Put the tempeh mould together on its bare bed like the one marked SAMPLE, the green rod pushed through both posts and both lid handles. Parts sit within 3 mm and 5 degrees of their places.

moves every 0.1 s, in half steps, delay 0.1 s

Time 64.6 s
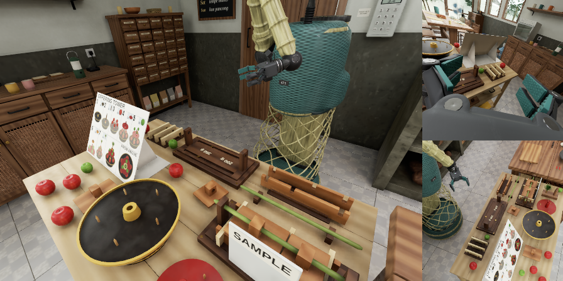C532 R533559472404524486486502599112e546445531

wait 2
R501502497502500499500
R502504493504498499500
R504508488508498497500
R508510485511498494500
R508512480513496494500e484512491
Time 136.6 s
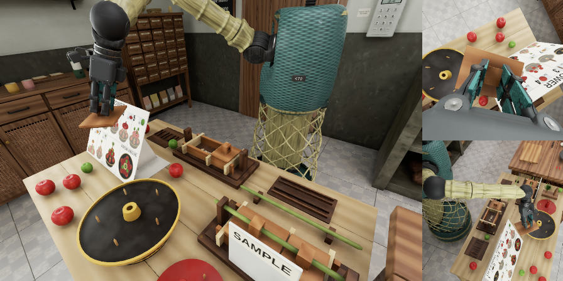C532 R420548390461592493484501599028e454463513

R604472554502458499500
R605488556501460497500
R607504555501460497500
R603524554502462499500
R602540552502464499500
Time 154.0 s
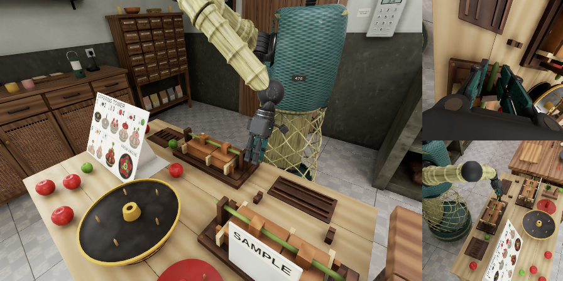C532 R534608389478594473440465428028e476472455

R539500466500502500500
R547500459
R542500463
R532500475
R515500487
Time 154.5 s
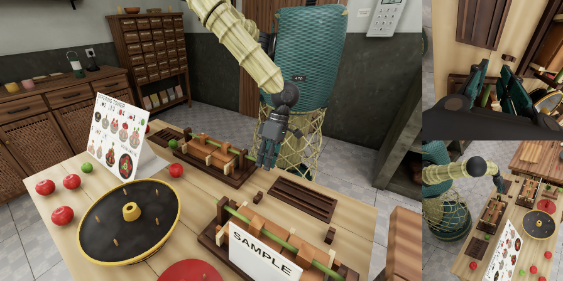C532 R544609380477594474439465429028e485472446

R505500496
hold
R500498500498500501472
R500498500
R500500500500500500500
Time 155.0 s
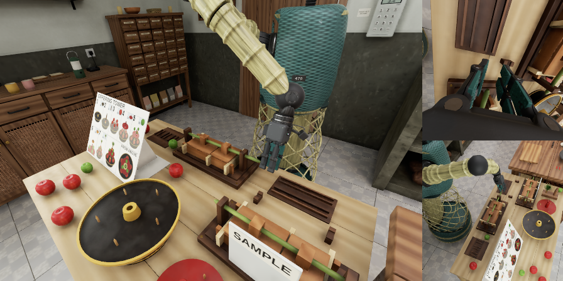C532 R545609379477594473439465429024e485472445

R500500500
hold
hold
R496500506
R487500513
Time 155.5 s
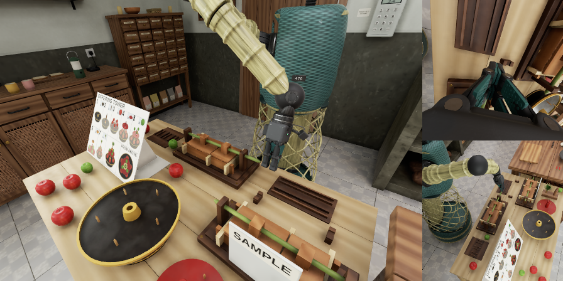C532 R545609380477594473439465429000e485472446

R479500518
R473500522
R474500523
R476498523
R480498517
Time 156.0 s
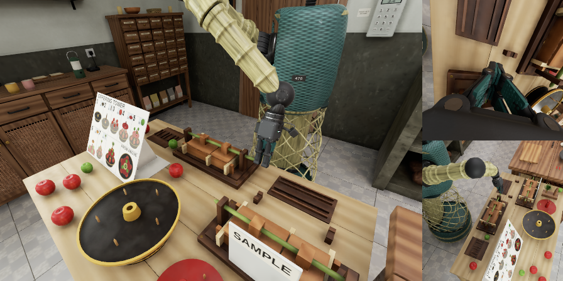C532 R538609385477594473439465429000e479472451

R485500511
hold
R499500503
hold
hold
R512492492
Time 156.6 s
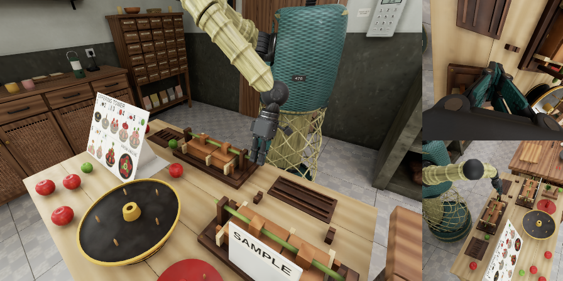C532 R536609387477594473439465429000e478471453

R524480484500500500540
R534456489500498500540
R537434502500500500540
R533416523500500500540e506452538
R526410540500500500540
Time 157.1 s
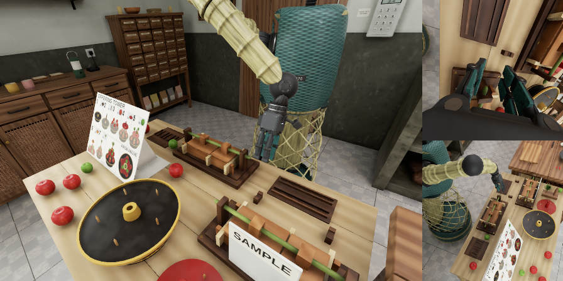C532 R543598386477594473439465429047e482463456

R521414544502500499540
R520422540502500499533
R516442528
R509460520
R503480509
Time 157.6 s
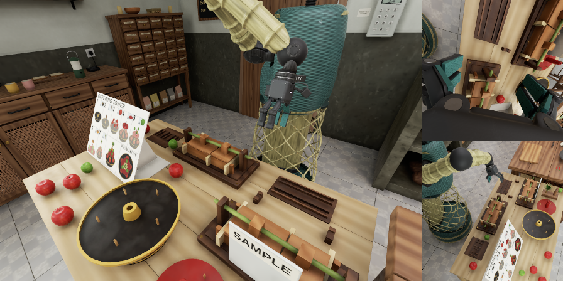C532 R548577395478594473439465429112e482452469

hold
hold
hold
hold
hold
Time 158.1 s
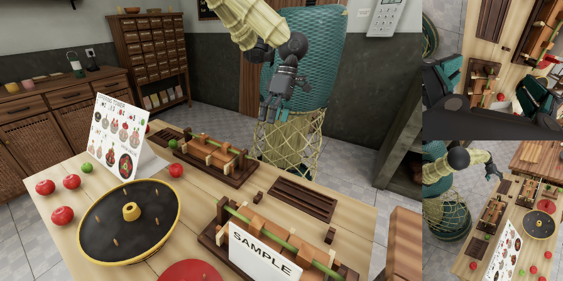C532 R548576396478594473439465429112e482452469

hold
hold
hold
hold
hold
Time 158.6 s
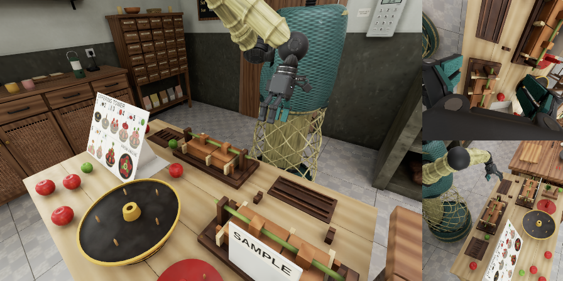C532 R548576396478594474439465429112e482452469

hold
hold
hold
hold
hold
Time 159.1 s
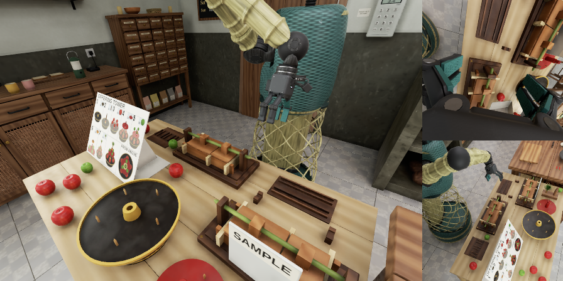C532 R548576396478594474439465429112e482452469

done
